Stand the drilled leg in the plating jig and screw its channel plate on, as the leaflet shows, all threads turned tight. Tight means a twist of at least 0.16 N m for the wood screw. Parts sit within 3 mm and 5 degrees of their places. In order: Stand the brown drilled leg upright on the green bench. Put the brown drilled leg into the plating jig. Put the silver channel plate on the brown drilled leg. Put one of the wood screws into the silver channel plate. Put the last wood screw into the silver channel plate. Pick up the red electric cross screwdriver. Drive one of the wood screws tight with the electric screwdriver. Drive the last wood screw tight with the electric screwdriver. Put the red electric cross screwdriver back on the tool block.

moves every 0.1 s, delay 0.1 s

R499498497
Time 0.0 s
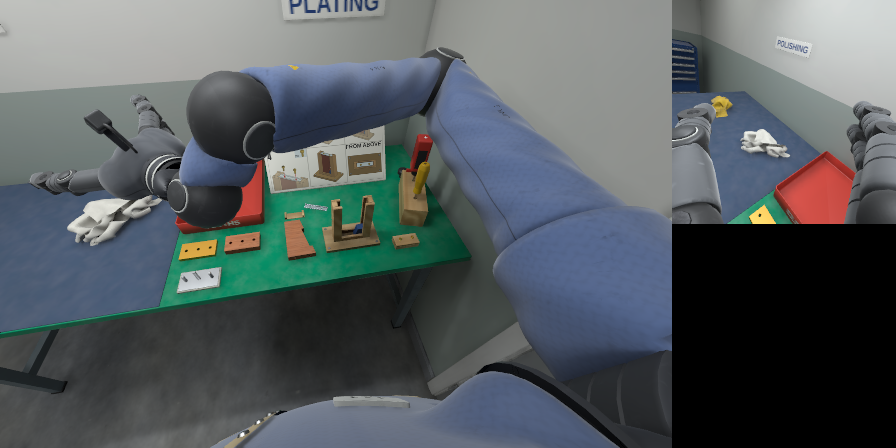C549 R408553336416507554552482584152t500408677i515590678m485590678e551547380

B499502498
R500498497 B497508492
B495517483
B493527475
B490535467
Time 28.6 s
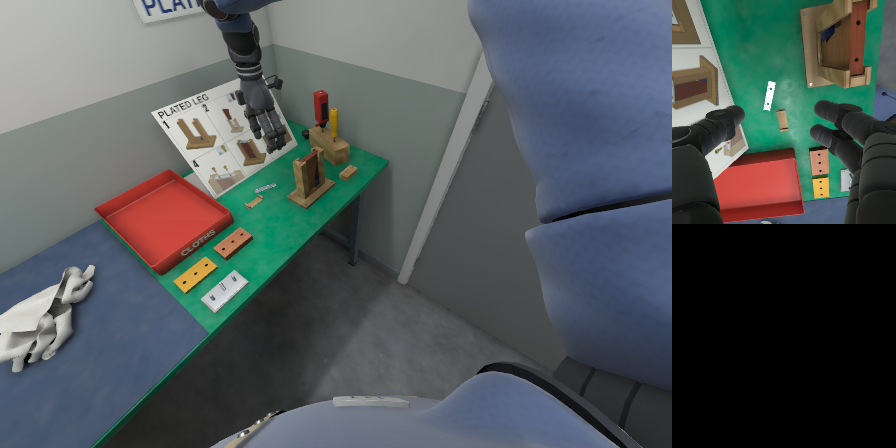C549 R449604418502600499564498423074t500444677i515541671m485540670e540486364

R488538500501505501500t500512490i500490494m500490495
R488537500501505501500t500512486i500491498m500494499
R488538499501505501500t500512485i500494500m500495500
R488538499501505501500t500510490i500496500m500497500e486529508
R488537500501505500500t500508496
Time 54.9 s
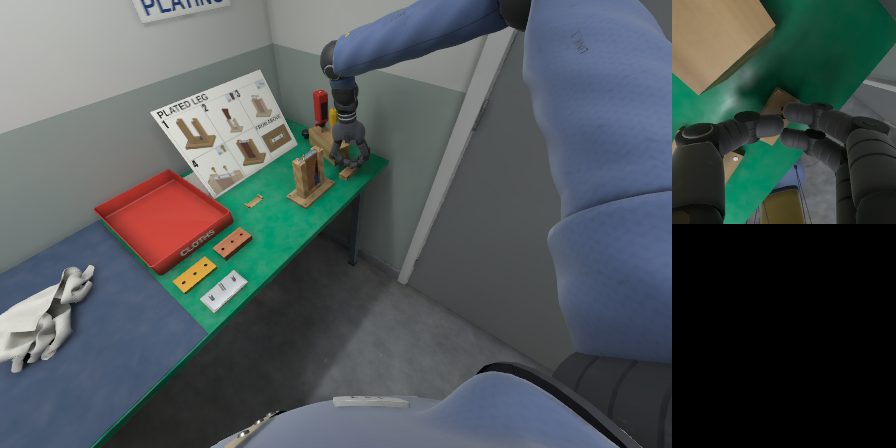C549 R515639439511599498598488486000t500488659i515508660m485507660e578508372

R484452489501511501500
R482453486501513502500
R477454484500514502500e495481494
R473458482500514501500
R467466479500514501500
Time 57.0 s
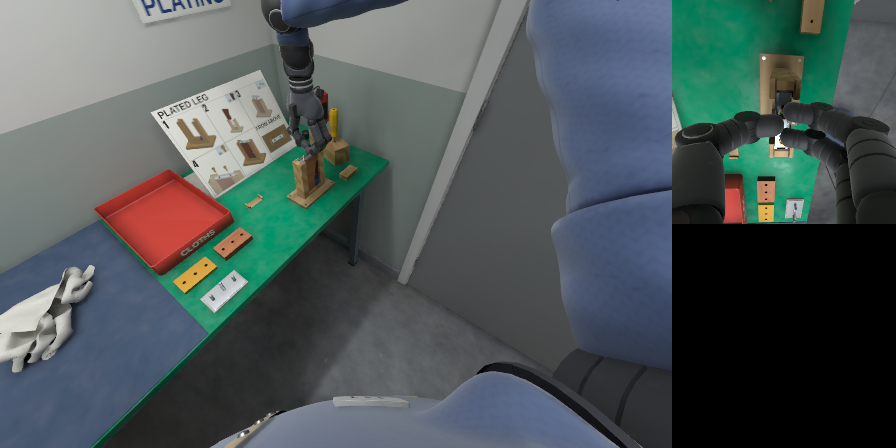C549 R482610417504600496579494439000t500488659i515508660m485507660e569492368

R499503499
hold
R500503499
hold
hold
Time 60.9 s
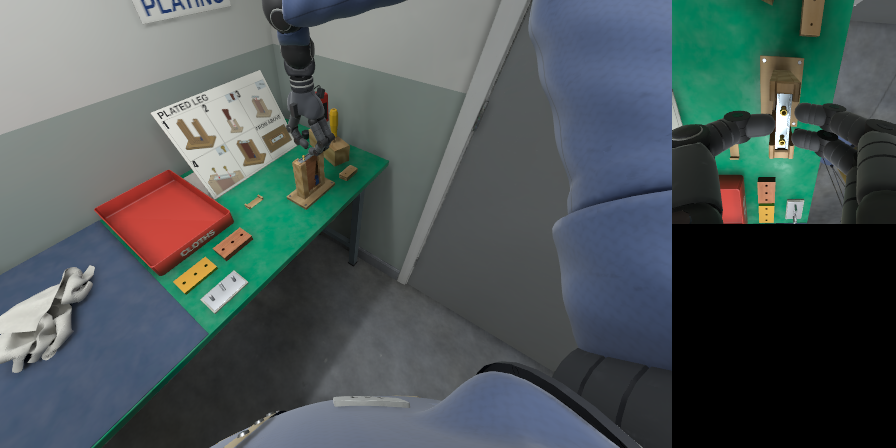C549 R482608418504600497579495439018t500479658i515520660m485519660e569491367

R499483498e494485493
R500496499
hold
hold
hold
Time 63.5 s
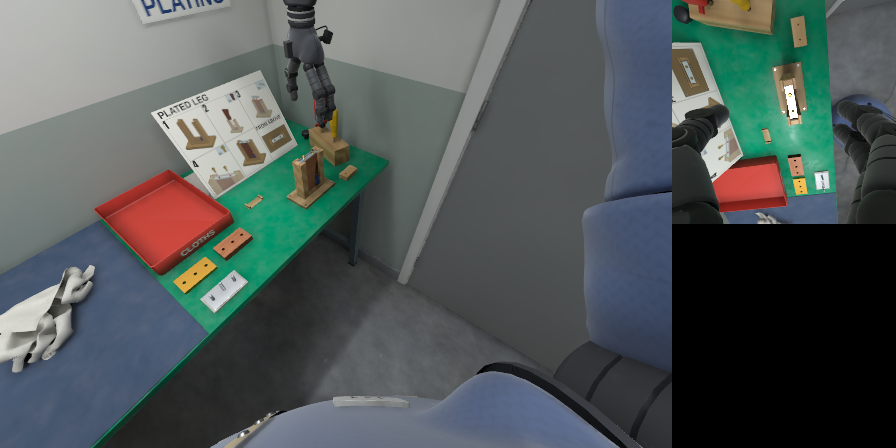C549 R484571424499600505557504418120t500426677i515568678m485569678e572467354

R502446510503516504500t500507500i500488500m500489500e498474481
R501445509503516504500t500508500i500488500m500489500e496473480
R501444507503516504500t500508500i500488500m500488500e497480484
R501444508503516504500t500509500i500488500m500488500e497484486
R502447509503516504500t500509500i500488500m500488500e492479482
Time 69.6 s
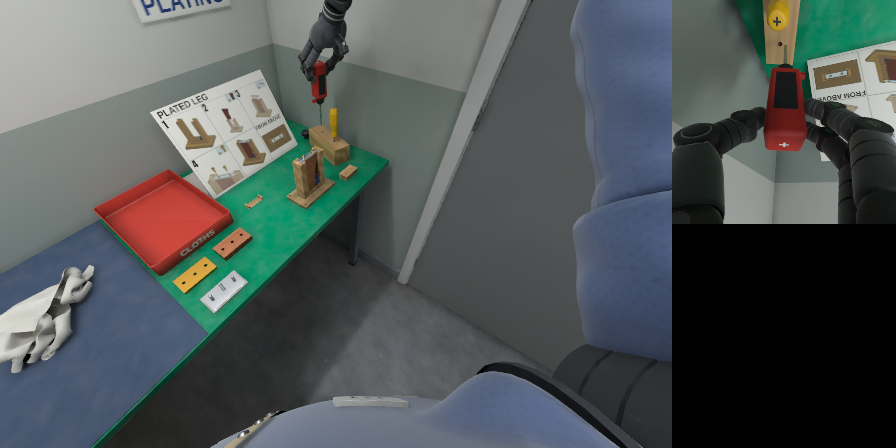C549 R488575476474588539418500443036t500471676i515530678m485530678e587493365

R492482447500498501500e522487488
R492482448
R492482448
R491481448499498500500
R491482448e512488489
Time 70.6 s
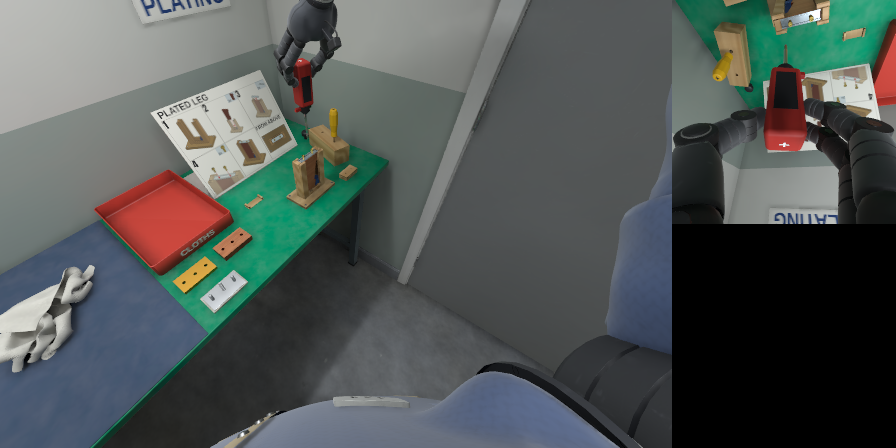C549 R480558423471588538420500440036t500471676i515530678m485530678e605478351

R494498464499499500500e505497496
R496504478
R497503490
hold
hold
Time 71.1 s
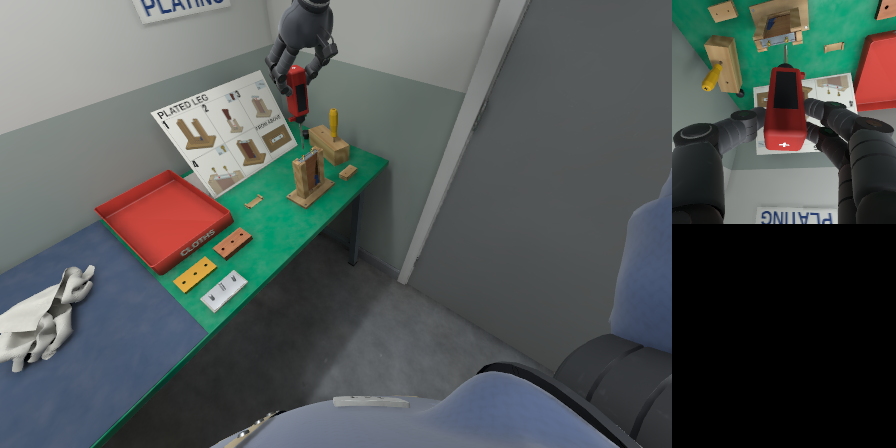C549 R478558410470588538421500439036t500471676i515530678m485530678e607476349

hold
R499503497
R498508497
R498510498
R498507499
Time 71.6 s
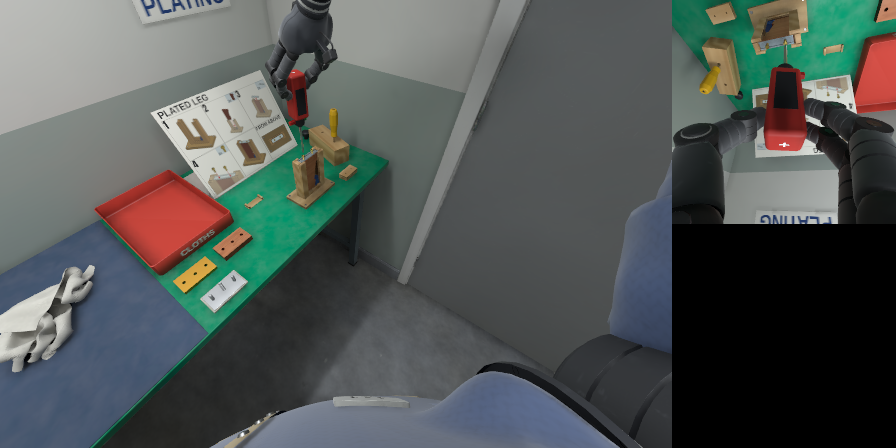C549 R478561410470588537421499439036t500471676i515530678m485530678e607477350

R499504498
R500503498i500484495m500483495
R500503498
R499504498
R499503498
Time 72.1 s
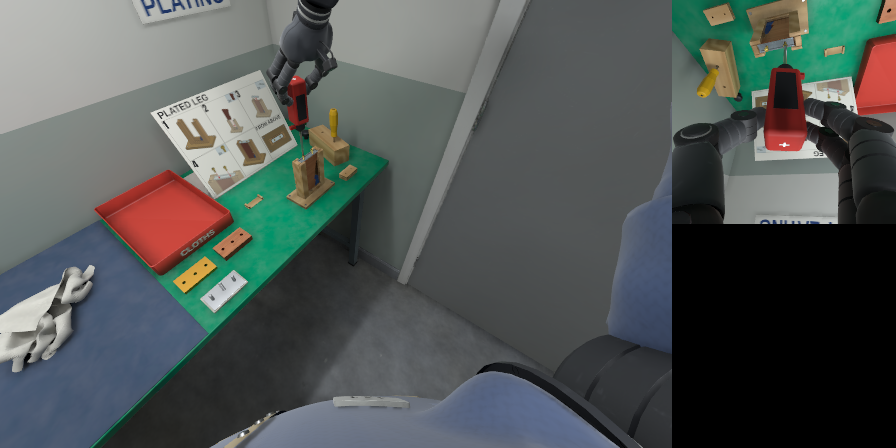C549 R478563410470588537421499439036t500471676i515530678m485530678e607479351

R499505499
hold
R499506499
hold
hold
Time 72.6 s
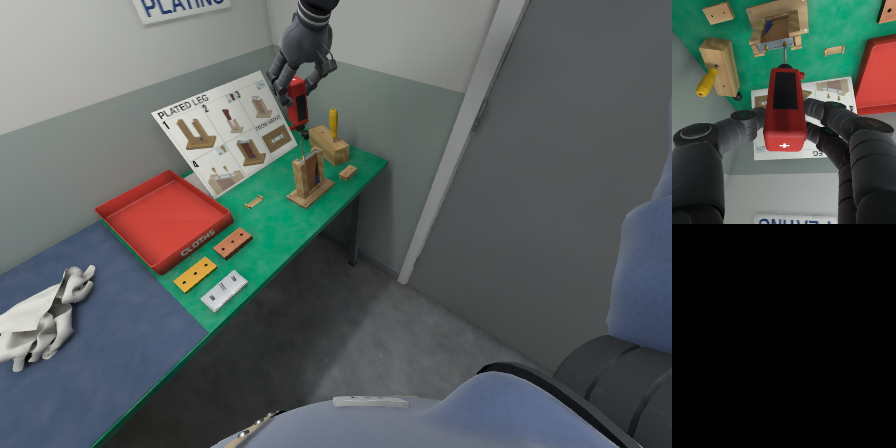C549 R477564410470588538421500438036t500471676i515529677m485530678e607479352

hold
R500507500
hold
hold
R500507499
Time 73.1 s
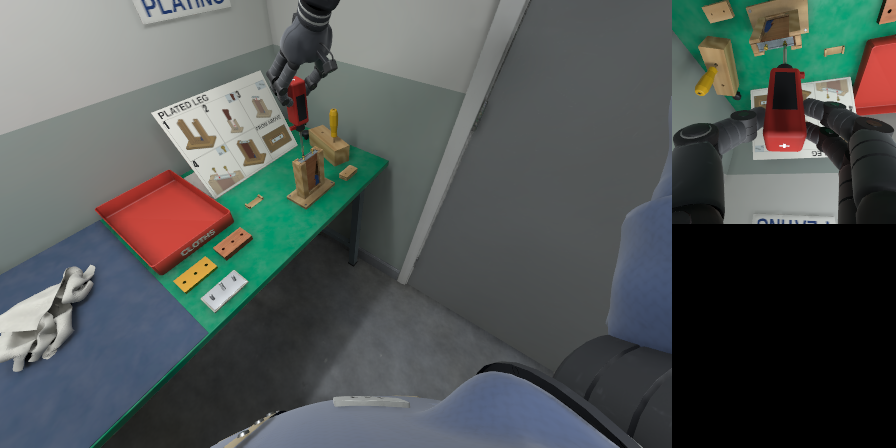C549 R477564410470588538422500437036t500471676i515529677m485530678e607480352

hold
R500507498
hold
R500507498
hold
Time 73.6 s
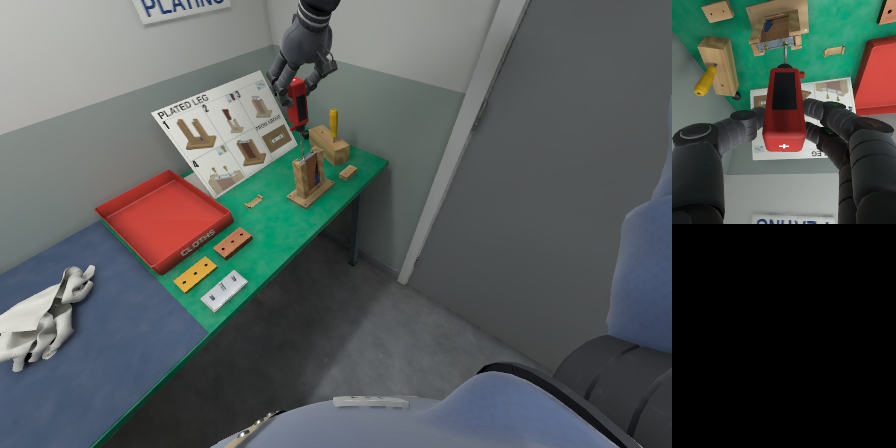C549 R477564410469588537422500437036t500471676i515528677m485530677e607480352

R500507499
hold
R500507498
R500507498
hold
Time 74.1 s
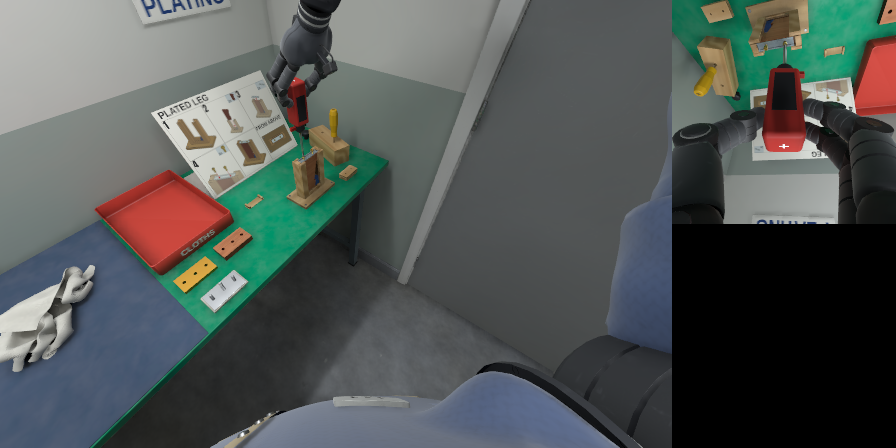C549 R477564410469588537422500437036t500471676i515528677m485530677e607480352

R500507498
R500507498
hold
R500507499
R500507498
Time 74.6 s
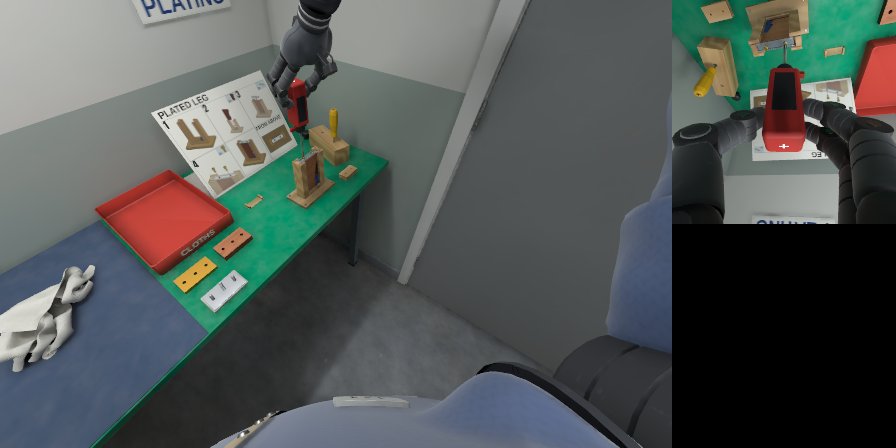C549 R477565410469588538422500437036t500471676i515528677m485530677e607480352

R500507498
R500507498t500521493i500487497m500484496
hold
R500507498
R500508498
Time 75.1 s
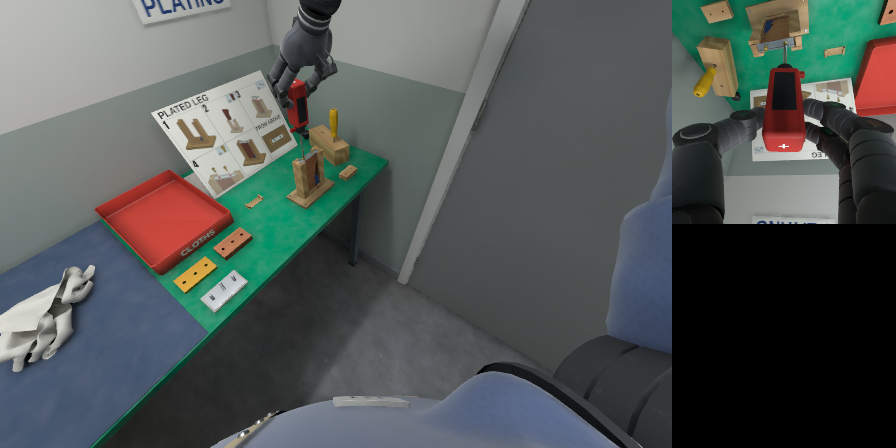C549 R477565410469588537422500437036t500471676i515528677m485530677e607480352

hold
Re499502502
hold
R500508498
Ri500485496
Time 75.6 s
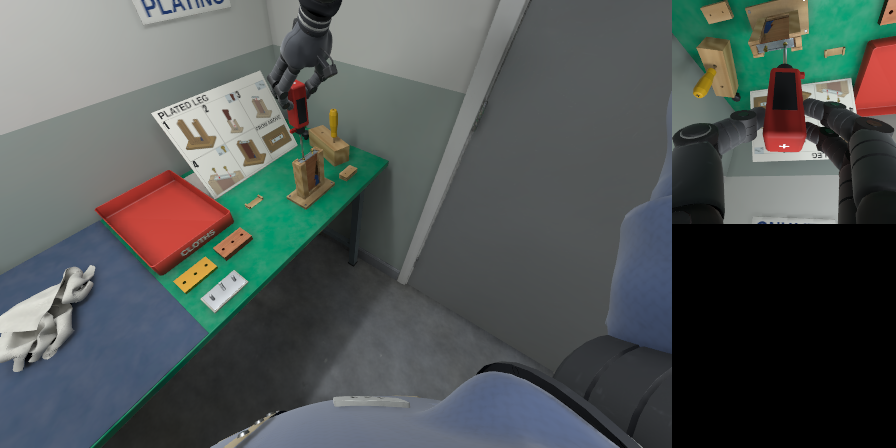C549 R477566410470588538422500438036t500471676i515529677m485530677e607480352

hold
hold
hold
hold
Ri500488497
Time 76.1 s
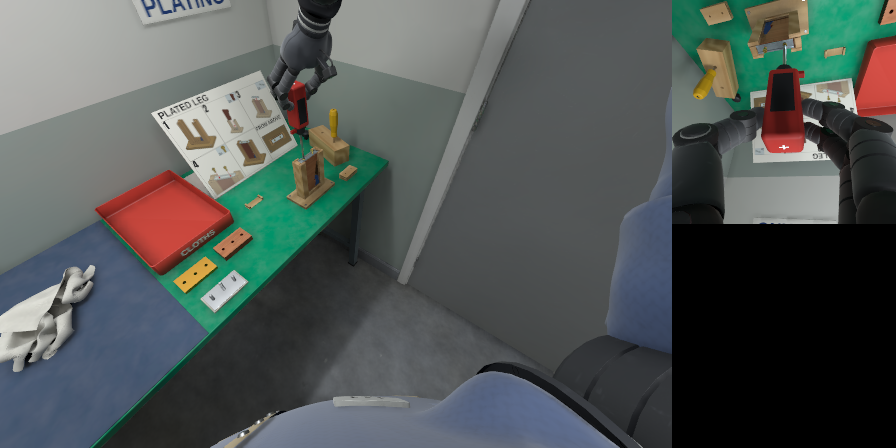C549 R477566410470588537422499438036t500470676i515527676m485531677e607480352

R500505499499500500500
R501503499499496500500
R501502499499493499500
R501500499500491499500
R500498499500491500500
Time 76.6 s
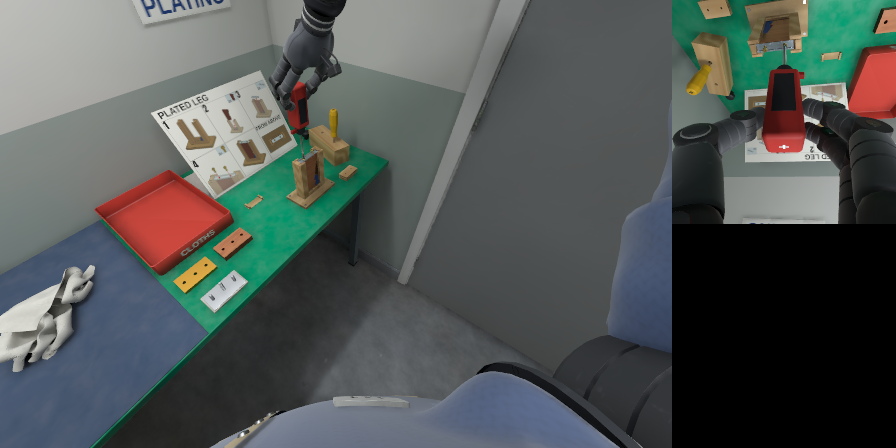C549 R478566410466588533429499429036t500470676i515528677m485531678e610482352

R500494499500494500500
R499488499
R499481499e499491495
R501478501500502500500
R508482508500507500500
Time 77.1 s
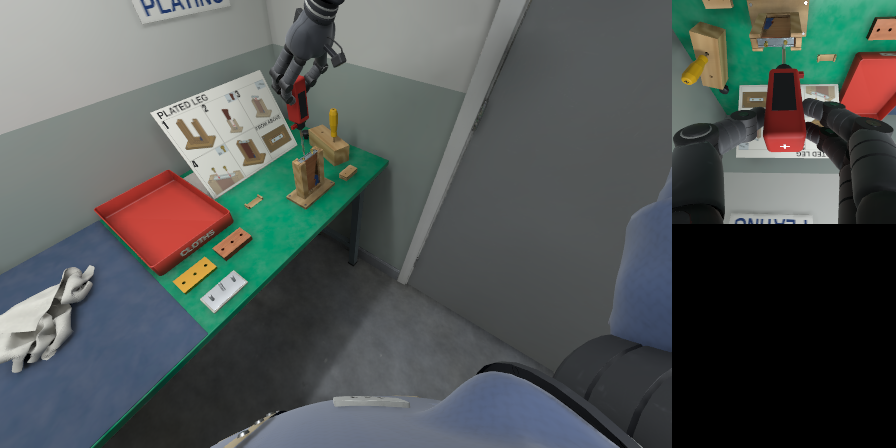C549 R478560411464588532432499426036t500471676i515528677m485531678e612480349

R513488515499510501500
R515493518499511501500
R512495515500510501500
R506497506
R501497500
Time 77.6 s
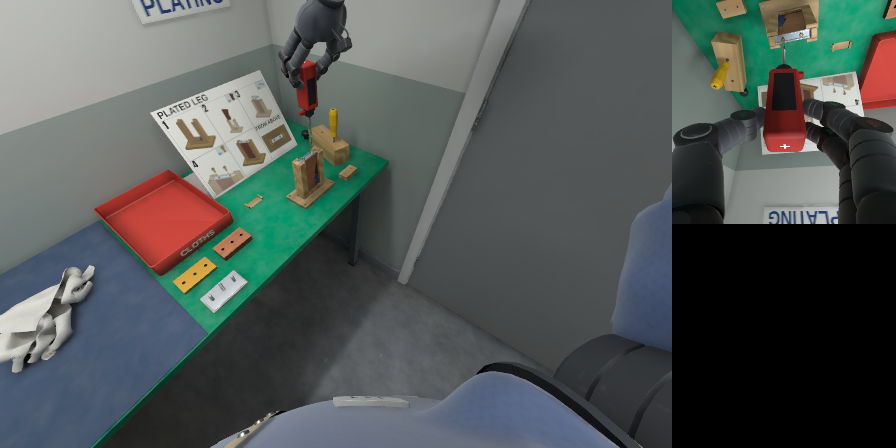C549 R484557418468588536421497438036t500471676i515528677m485531678e613480348

hold
hold
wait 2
R499499499
R499499499
hold
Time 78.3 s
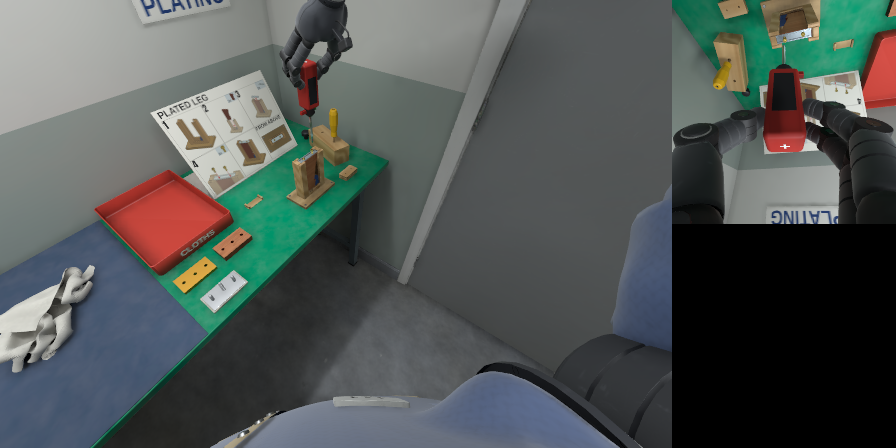C549 R485557418468588536421497438036t500471676i515528677m485531678e613480349

hold
R498504498
R497510498e500505503
R497511498
R499507498
R499504498
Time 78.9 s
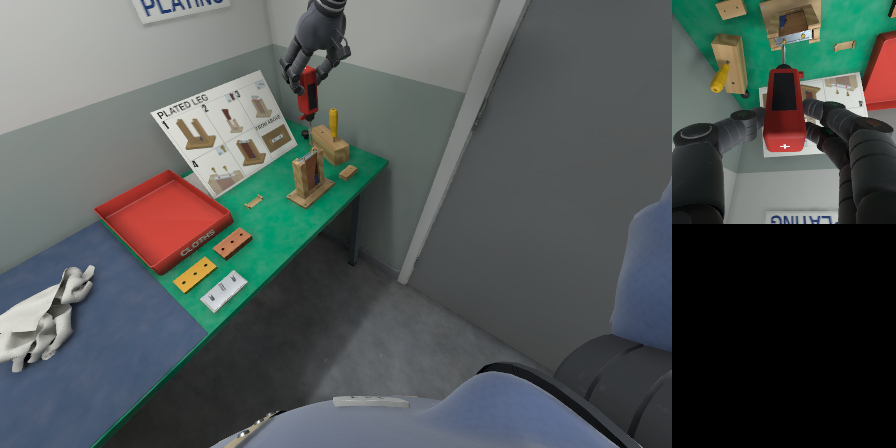C549 R484561418469588536421497438036t500471676i515528677m485531678e612480350

R499503498
R499503498
R499503498
R499505498
R499506499
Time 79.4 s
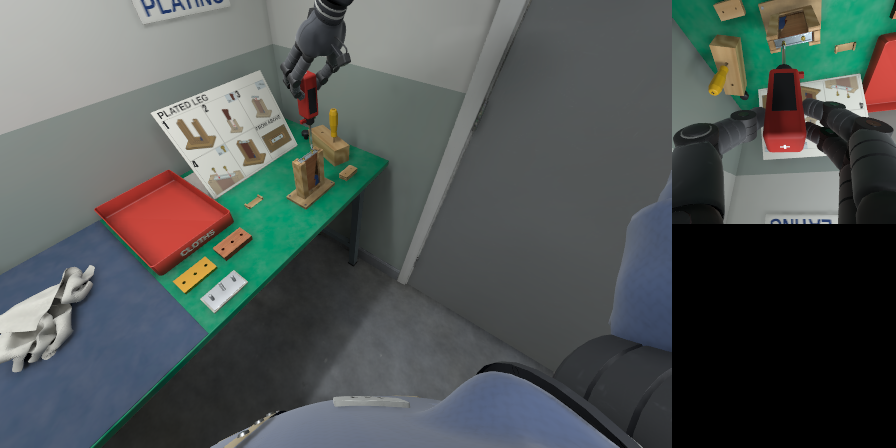C549 R484563418468587537421497438036t500471676i515528677m485531678e613482351

hold
R499507500
hold
hold
R500507499
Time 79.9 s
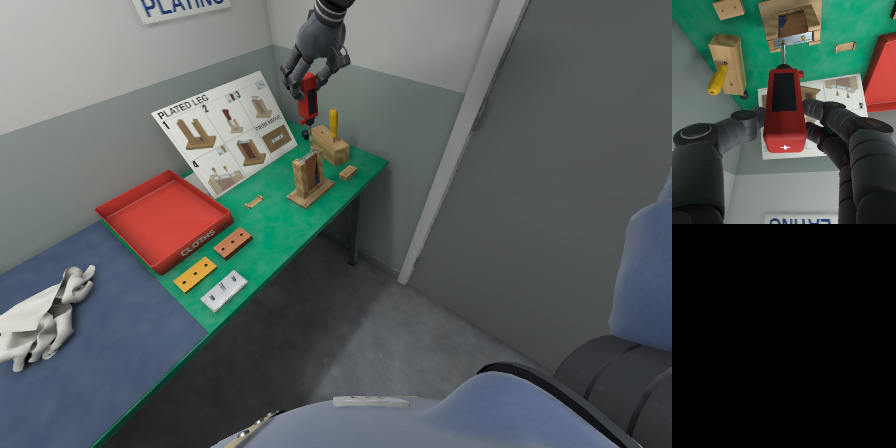C549 R484564419468587537422497438036t500471676i515528677m485531678e613483351

hold
Rt500520493i500486497m500481495
hold
R500508498
hold
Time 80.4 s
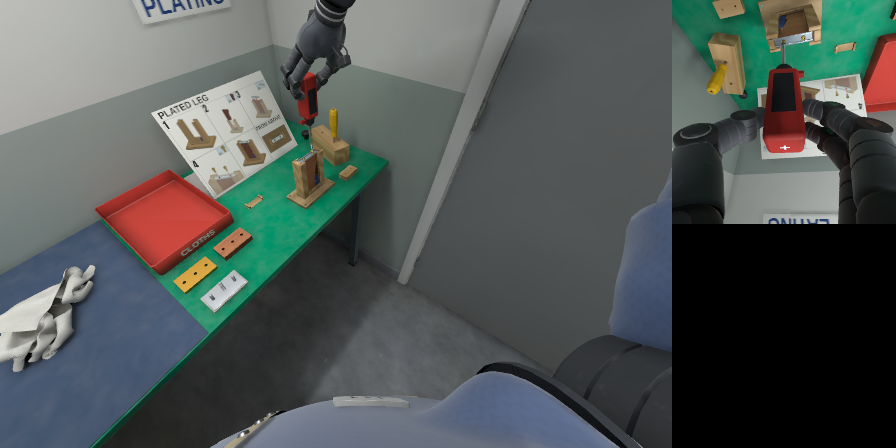C549 R484564419467587537422497437036t500471676i515528677m485531678e613483351

Rm500483496
R499508499
hold
R500508498
R500508498
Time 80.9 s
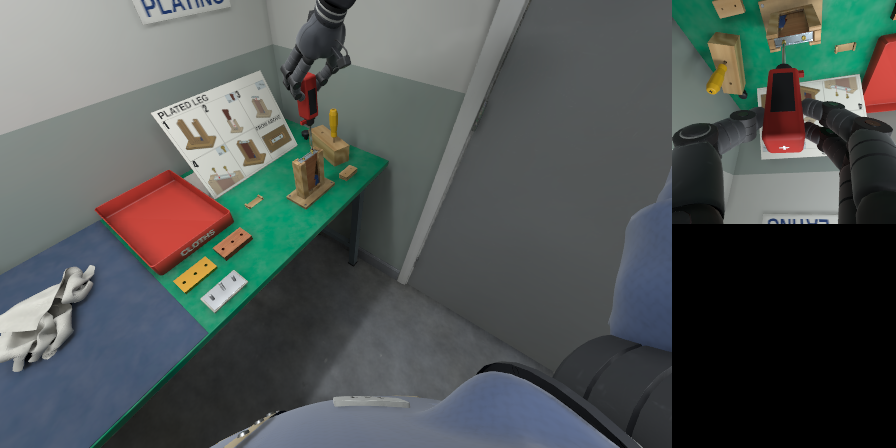C549 R484564419467587537423497437036t500470676i515527677m485531678e613483351

hold
R499508498
R499508498
hold
R500508498
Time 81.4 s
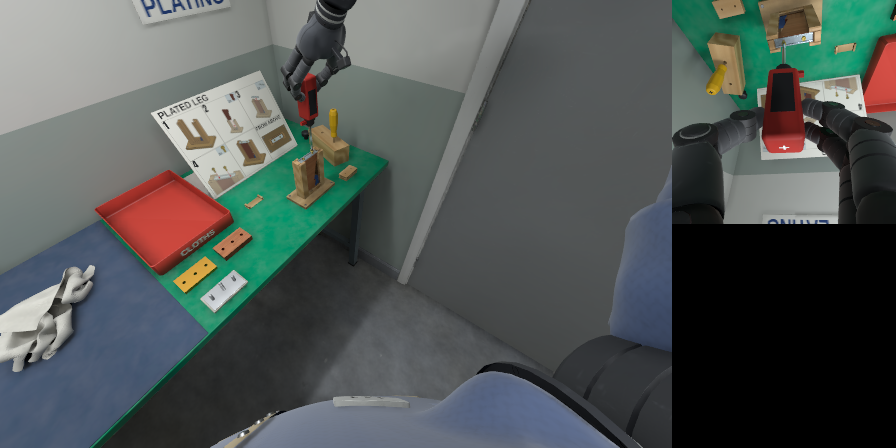C549 R484565419467587536423497437036t500470676i515527677m485531678e613483351

R500508498
R499508498
R499508498
hold
R500508498
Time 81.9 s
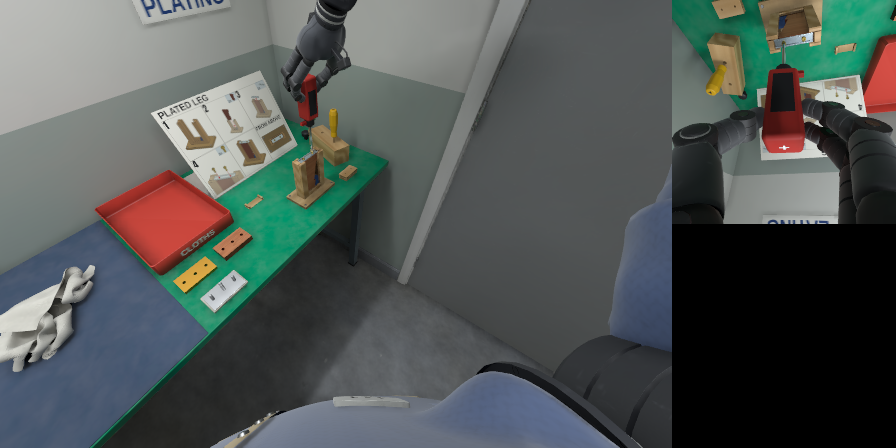C549 R484565419467587536423497437036t500470676i515527677m485531678e613484351

R500508498
R499508498
R499509499
hold
hold
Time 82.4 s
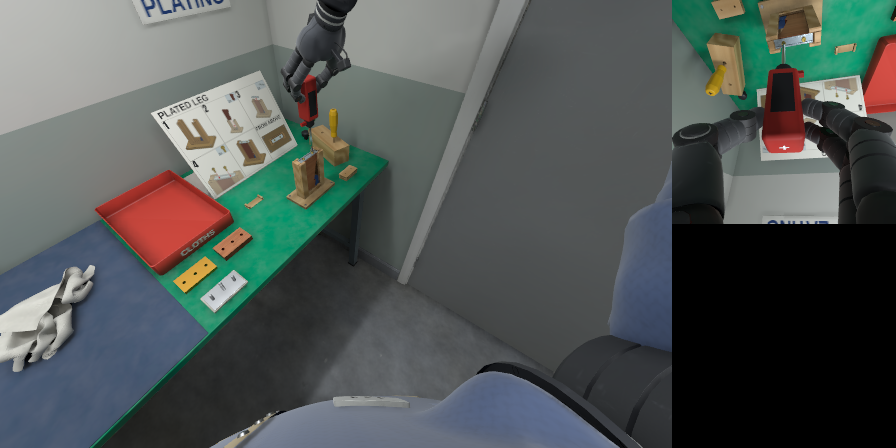C549 R483565419467587537423497437036t500470676i515527677m485531678e613484351

hold
R500509498
hold
hold
hold
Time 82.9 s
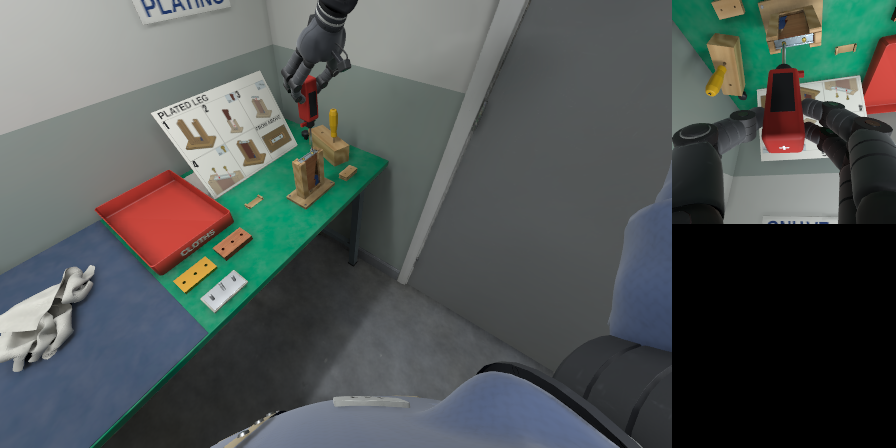C549 R484566419467587536423497437036t500470676i515528677m485531678e613484352

hold
hold
hold
hold
hold
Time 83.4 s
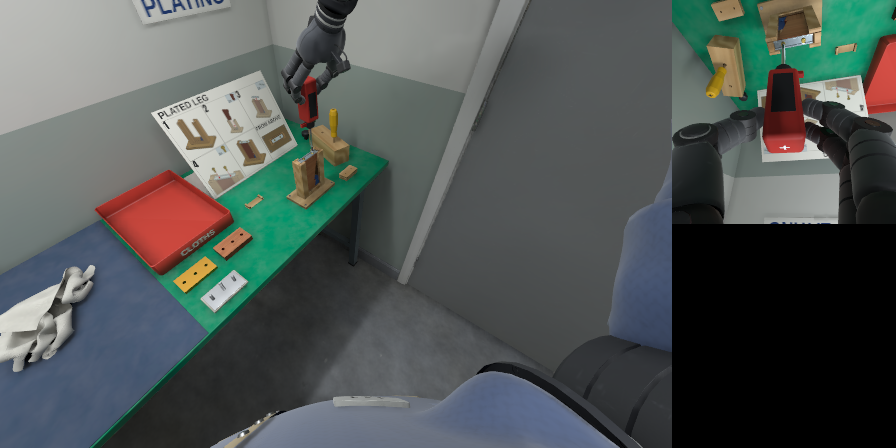C549 R484566419468587537422497437036t500470676i515527677m485531678e613484352

hold
hold
hold
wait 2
R500505499499498500500
R500503500499493500500
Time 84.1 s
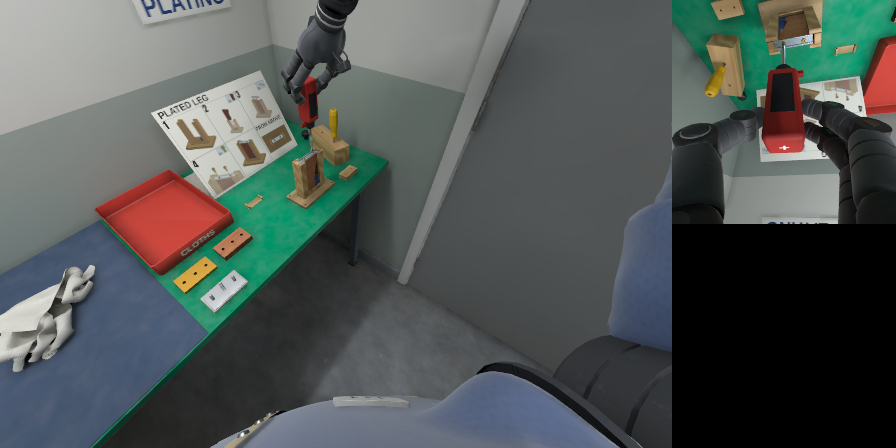C549 R484566419467587536423497436036t500470676i515527677m485531678e613484352

R501502500499491499500e507505499
R501500500500491499500
R500496499500494500500
R499491499500497500500
R499481498
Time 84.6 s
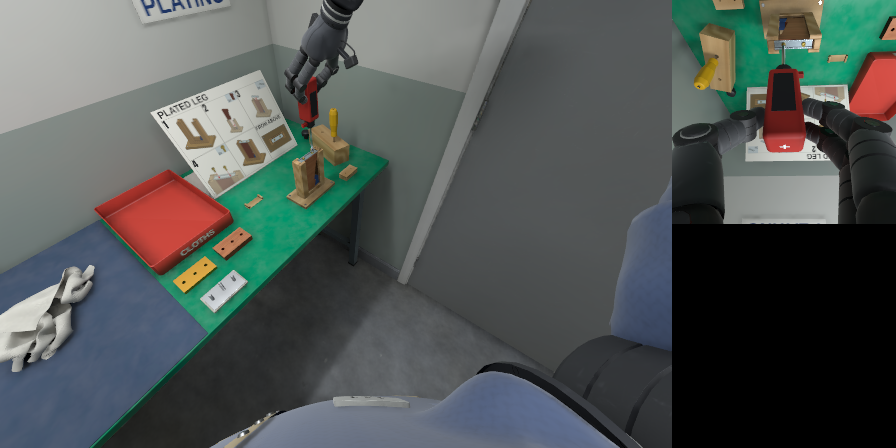C549 R484565418462588530433497426036t500470676i515528678m485531678e616485350

R499474497
R499481497
hold
hold
hold
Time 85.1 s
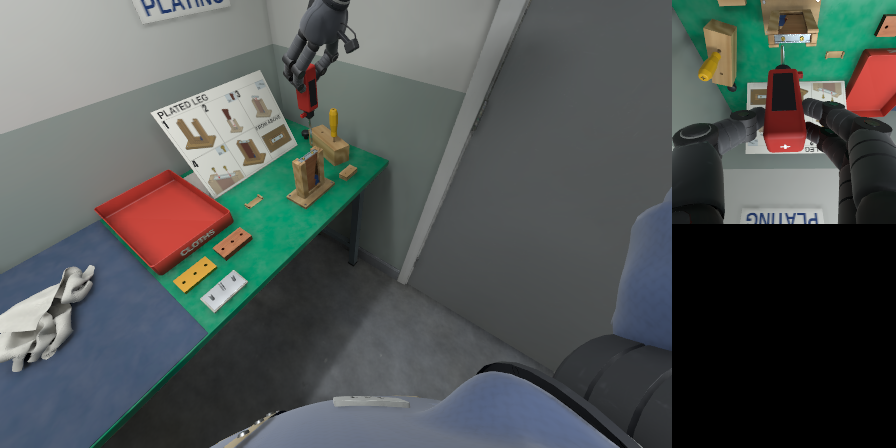C549 R484559418462588530433497426036t500471676i515528678m485531678e616483349

R501502518500504500500e495503505
R503506537500507500500e488506510
R503510548500508500500e485509513
R503511548500508501500e484510513
R503509546500508501500e484510513
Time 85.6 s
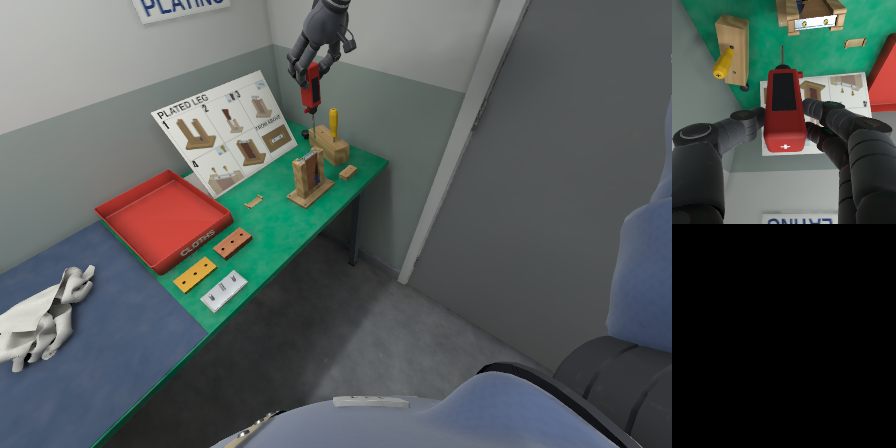C549 R485563437465588533426496433036t500471676i515528678m485531678e609485353

R504508545501508501500e482512514
R503509545501508500500e480512514
R504510546501508500500e479513515
R503511546501508501500e478514515
R503512546501509501500e477515515
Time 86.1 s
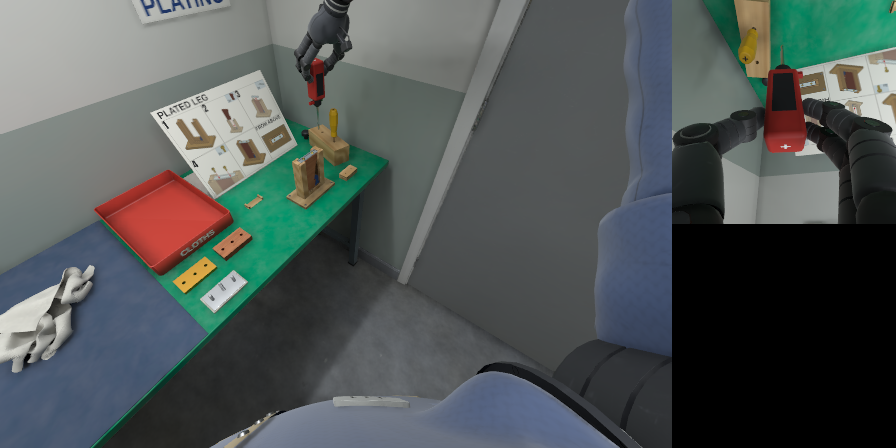C549 R488569459469588536418495443036t500471676i515528678m485531678e601489359

R503513545501509501500e475516515
R503514543502508501500e477517514
R503517534502506501500e481519513
R502518524501505500500e484518511
R501511511501503500500e491512507
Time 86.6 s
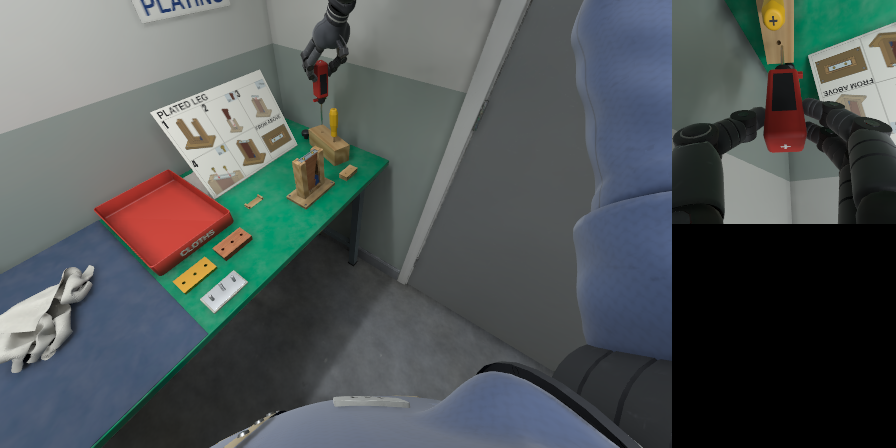C549 R490578481473587540412494454036t500471676i515528678m485531678e589496365

hold
R500496498
hold
R499498499
hold
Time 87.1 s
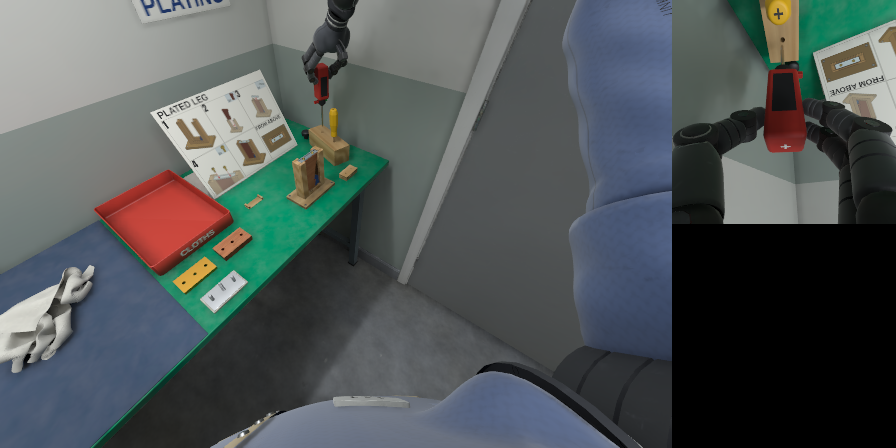C549 R490580483473587541411494455036t500471676i515528678m485531678e587498367

hold
R499498499
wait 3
R499504497
R498511497
R498515497
